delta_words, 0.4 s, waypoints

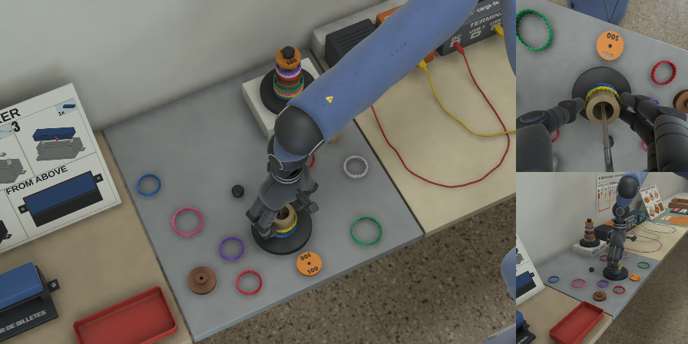R -2 1520 739, -5 100 0, -79 -4 -61, 58, tips 0 -41 176, 15 40 177, -15 40 178. Base. Camera 1584, -3 88 48, 100 3 0

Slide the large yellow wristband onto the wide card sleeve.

R down 14 away 1 tipaway 0 close 15t500502500i500500500m500497500 B500500500
